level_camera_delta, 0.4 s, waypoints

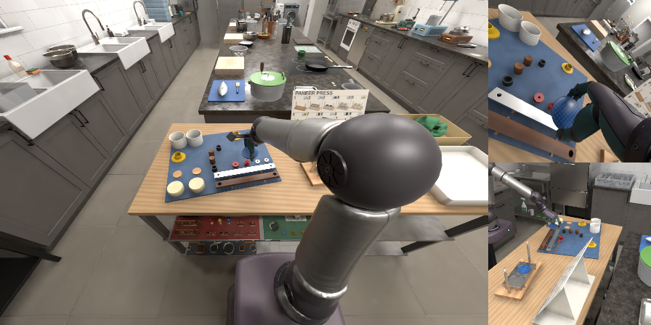R 27 509 522, 0 100 0, -18 0 98, 68, tips 15 5 124, 24 88 125, 6 88 125, -10 42 57, -22 42 51. Base. Head 0 48. Camera 1510, 0 74 67, 100 0 0

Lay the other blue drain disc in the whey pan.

R667458508500530500485t501519499i499490500m500490499r500500500l501499501 B500500500
